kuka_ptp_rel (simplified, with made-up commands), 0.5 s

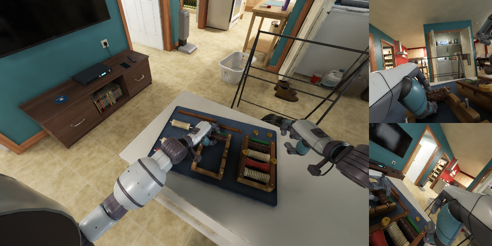R joints 62 69 -64 126 23 -36 53, 640 -208 961, 34 17 -92, 83 41 38, 11, tips 24 36 134, 26 81 135, 8 55 93. L joints 17 20 -19 112 19 -27 27, 656 51 832, 45 -53 -72, -85 -1 -53, 16, tips 21 -34 153, 23 -84 154, 8 -56 79. Torso joints 506. Camera 170 28 1472, 61 23 -76, 36 -93 0

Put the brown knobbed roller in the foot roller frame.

R: PTP_REL {A1 0.02, A2 -0.03, A3 -0.02, A4 -0.05, A5 0.04, A6 0.01, A7 -0.03}
R: GRIP(11.1)
L: PTP_REL {A1 -0.15, A2 -0.22, A3 -0.10, A4 -0.85, A5 -0.36, A6 0.90, A7 -0.30}
L: GRIP(0.7)
L: SET_index({index_x 0.4, index_y -1.7, index_z 0.0})
